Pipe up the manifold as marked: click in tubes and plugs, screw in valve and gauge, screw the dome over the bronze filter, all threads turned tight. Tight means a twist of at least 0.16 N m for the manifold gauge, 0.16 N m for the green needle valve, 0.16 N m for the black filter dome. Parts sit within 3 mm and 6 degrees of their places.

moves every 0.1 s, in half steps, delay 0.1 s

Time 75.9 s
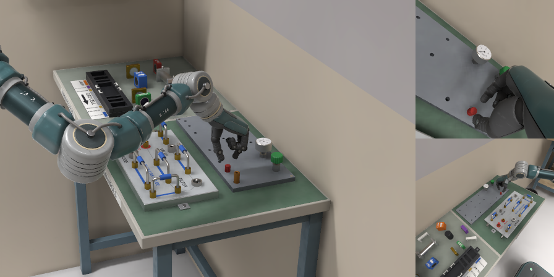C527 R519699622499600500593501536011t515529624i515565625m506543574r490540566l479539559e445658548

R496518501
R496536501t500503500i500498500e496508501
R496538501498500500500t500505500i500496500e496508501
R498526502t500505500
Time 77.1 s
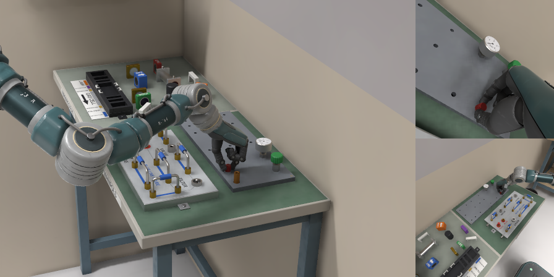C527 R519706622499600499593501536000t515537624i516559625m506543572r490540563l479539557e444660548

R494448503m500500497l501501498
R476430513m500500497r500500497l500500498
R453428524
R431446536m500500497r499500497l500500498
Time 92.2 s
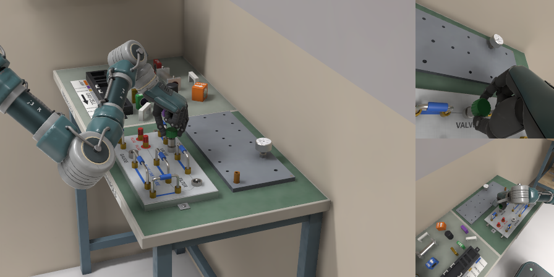C527 R484694643500600500599500485014t514527624i516566626m507545563r490543556l478542551e442675568

R498500502498482500500t501499500i499502500
R496500500500438500500t501499500i499502500
R498500500500410500500t501497500i500503500e497468411
R498498500500396502500t500495500i500504500m500499505r500498503l501498502
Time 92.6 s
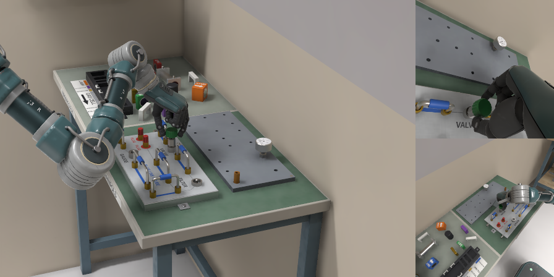C527 R484695643500600499600500506018t515524624i514569626m507545563r490543556l478542551e441675567

R496498501500390502500t500497500m500499506r500497504l501497503
R496498503502390500500m499500506r500498507l500498505
R498498502502390500500m499500506
R500496502502392502500m500500502r500500504l500499503
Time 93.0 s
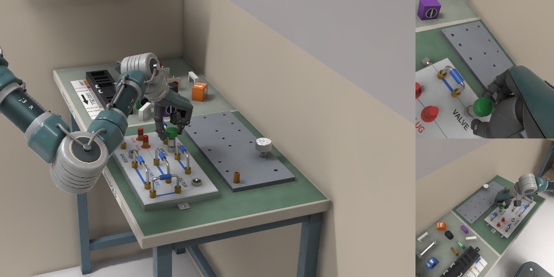C527 R484695643500600498567501574023t515521624i515573626m506544570r490540562l478539556e441666550

R500496502502394502500m500500502r500500502l501500502
R500496502504394502500m500500502r500500502l501500502
R498498502504392502500
R498498502502390500500l500500501
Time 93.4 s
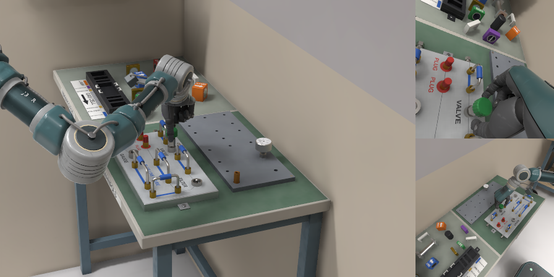C527 R484694643500600499497501600023t515521624i515573626m506544573r490540565l479539558e445660550

R498498502502390500500m500500501
R498496502500390500500
R496498501500390500500i500497499
R496498501500404500500t500505500i500493499
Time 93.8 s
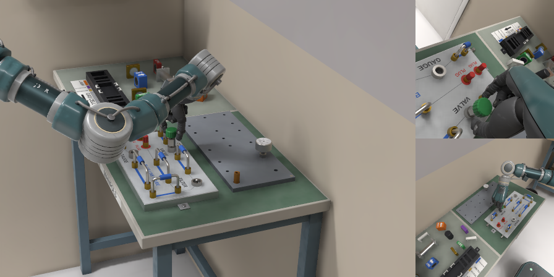C527 R484694643500600500427500568023t515521624i515573626m506544574r490540566l479539559e452657565

R498498502498424502500i500494500e524464567
R498498500498454500500t500504500
R498498500498480500500t500504500
Rt500504500i500500499
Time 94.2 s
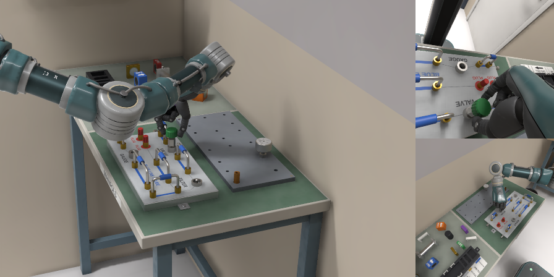C527 R484694643500600500404500528016t515525624i515568626m506544574r490540566l479539559e457651579

Rt501506499i501491498
Rt502516495i503480494m500500497r500500497l500501498
Rt504526490i505471489l501500497
Rt504528490i505471489m500500497r500500497l501501497
R500500500t503528490m500500497r500500497l501501498
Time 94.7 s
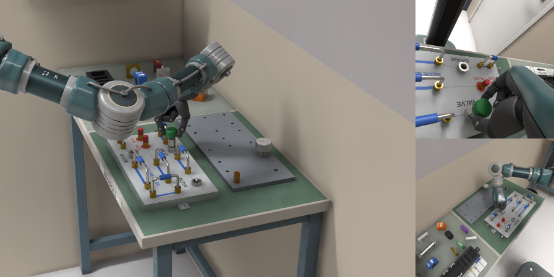C527 R484694643500600499404500527013t515527624i516566625m506544572r490540564l479539557e457651579

R498500500500500498500m500500497r500500497l501501498
Rm500500497r500500497l500500498
Rt504528490m500500497r500500497l500500498
hold
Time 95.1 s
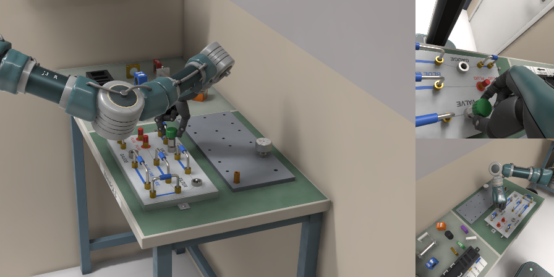C527 R484694643500600499404500527012t515528624i515566625m507544568r490540560l479540554e457651579

R500500500500508500500m500500497r500501498l500501498e501496494
R498500500500536500500e496504469
R498500500500568498500
R498500500500594498500i505471488m500501498r499501499l500501499
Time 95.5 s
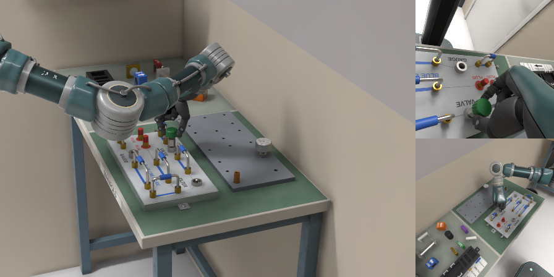C527 R484694643500600499407500537012t515528624i515566625m507544564r490541558l479541552e457651576

R498500500500610498500
R500500500500616498500e464514401
R500500500500616498500r500501499
R498500500500612498500
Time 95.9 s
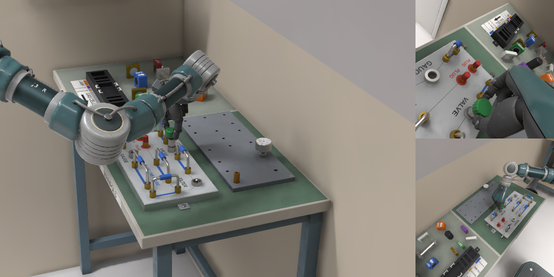C527 R484694643500600499455501589013t515528624i515566625m507545563r490542557l478542551e451656558

R498500500502606498500e467510445
R498500500502602498500
R498500500500602498500
R498500502500604498500
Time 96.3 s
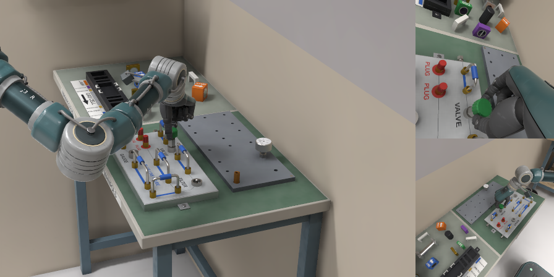C527 R484694643500600499530501595013t516528624i515566625m507545563r490542556l478542551e444657546

R498500502500608498500
R498500502500610498500
R498500502498614500500
R498500502498610500500t501516495i503483495
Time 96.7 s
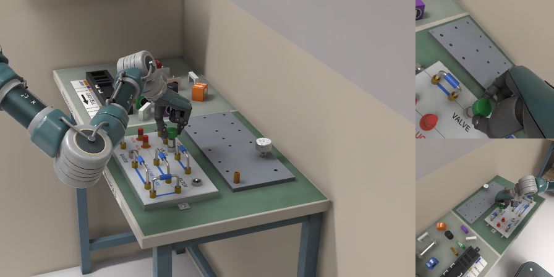C527 R484694643500600500588500548013t516528624i515566625m507545563r490542556l478542551e443664552

R498500502498598498500t500502500i500498500
R498498500498558498500t500499500i500501500
R498500500498492500500t501499500i500501500
R498500500500434502500t501499500i500502500
